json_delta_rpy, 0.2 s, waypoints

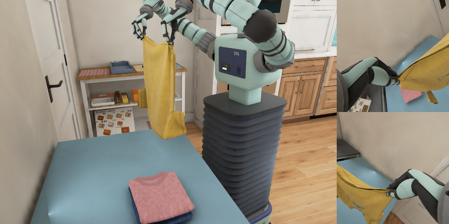R 478 -176 505, 0 42 -91, 100 0 0, 0, tips 11 35 105, 18 41 105, 4 43 106. L 479 90 503, 0 8 -100, -100 0 0, 0, tips 12 -36 105, 18 -42 106, 3 -40 104. Base. Camera 898 842 588, -44 -81 -39, -88 48 -2

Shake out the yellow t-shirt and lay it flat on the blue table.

{"right": {"position": {"x": -0.2, "y": -0.1, "z": 0.1}, "rotation": {"roll": 0.0, "pitch": -0.1, "yaw": 0.0}, "thumb": {"thumb_x": 5.2, "thumb_y": 29.4, "thumb_z": -15.8}, "index": {"index_x": -2.9, "index_y": -18.4, "index_z": -10.5}, "middle": {"middle_x": 0.4, "middle_y": -11.6, "middle_z": -6.4}}, "left": {"position": {"x": 0.0, "y": -0.3, "z": 0.2}, "rotation": {"roll": -0.1, "pitch": 0.0, "yaw": 0.1}, "thumb": {"thumb_x": 4.1, "thumb_y": -30.5, "thumb_z": -16.2}, "index": {"index_x": -2.9, "index_y": 20.2, "index_z": -10.8}, "middle": {"middle_x": 1.7, "middle_y": 9.1, "middle_z": -5.0}}, "base": {"forward": -21.8, "left": -53.4, "turn_left": 5.1}}
